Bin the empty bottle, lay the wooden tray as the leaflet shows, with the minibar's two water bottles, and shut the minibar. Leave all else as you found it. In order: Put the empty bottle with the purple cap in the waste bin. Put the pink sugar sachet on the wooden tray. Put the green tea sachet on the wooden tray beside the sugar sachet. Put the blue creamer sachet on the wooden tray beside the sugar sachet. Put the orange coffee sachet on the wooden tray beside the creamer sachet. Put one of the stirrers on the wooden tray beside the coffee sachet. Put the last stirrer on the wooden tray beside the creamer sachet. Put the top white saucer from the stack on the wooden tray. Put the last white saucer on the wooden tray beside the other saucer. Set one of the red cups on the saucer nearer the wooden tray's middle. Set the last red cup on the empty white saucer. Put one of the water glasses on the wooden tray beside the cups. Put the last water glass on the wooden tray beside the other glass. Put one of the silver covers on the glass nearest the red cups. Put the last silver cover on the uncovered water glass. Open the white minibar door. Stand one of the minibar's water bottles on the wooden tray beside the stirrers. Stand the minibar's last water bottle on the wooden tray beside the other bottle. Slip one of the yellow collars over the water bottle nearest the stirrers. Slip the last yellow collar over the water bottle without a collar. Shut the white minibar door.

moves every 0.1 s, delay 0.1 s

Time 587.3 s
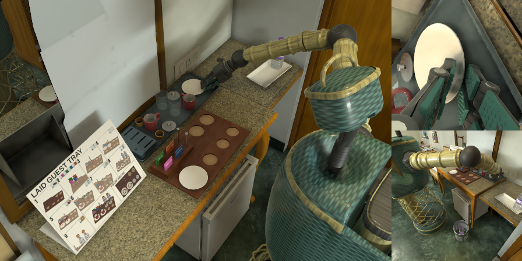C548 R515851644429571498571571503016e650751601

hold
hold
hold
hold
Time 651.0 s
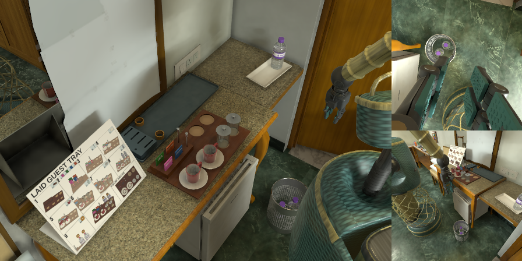C548 R648817559511599511574500433032e681660500

Re472495493
Re474496493
Re475497494
Re476498494
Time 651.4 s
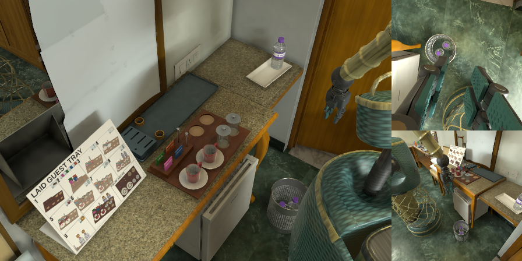C548 R648817559511599511574500433032e669658496

Re476498494
Re477499494
Re478500494
Re479500495
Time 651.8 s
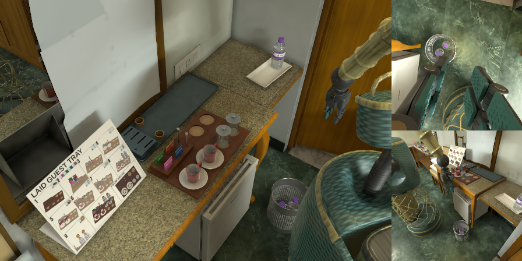C548 R648817559511599511574500433032e659657494

Re479500495
Re480501495
Re481501495
R500499500e481502495
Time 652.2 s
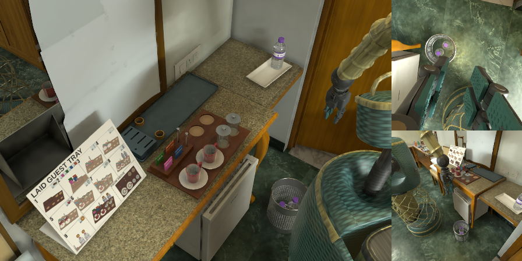C548 R648817559511599511574500433032e650657491

Re481502495
Re481503496
Re481503496
Re480504496
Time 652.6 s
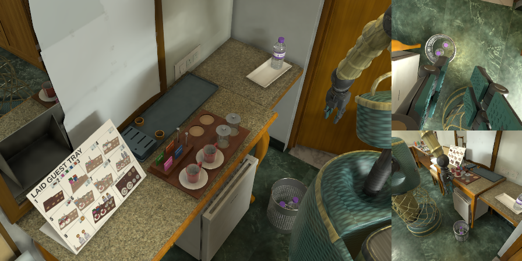C548 R648817559511599511574500433032e641658489

R500500500e480504496
Re480505496
Re480505495
R497503498
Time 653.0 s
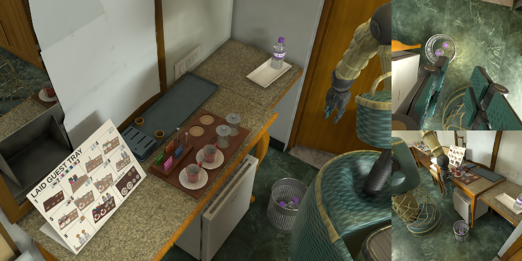C548 R648817559511599511574500433032e633660487

R489513491500500501500
R481525484
R474533480501499502500
R469538477501499502500
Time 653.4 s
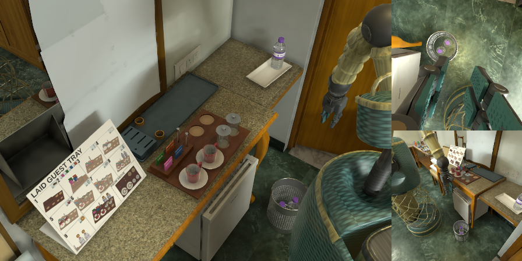C548 R644823556510599511574500433032e628662489

R469538476501499502500
R469539475501499503500
R469539476501499503500
R469539476501499503500
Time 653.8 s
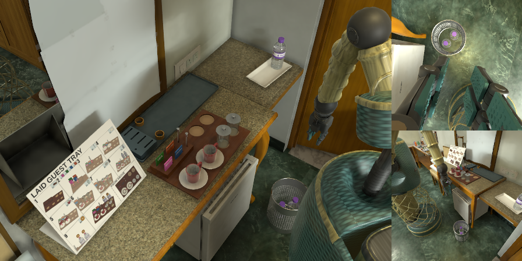C548 R630840545507599513575504434032e622670497

R468539476500499503500
R469538476500499503500
R469539476501499503500
R469539476501499503500
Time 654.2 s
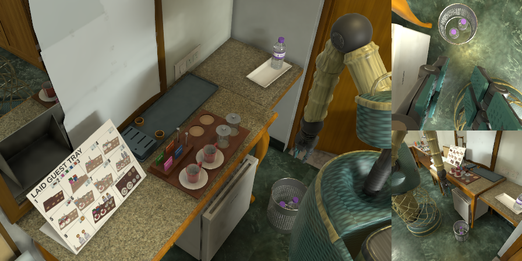C548 R616857535503599514576507435032e615682507

R469538476500498503500e486536524
R468538476501498503500e485538523
R466537477501499504500
R463535478501499505500
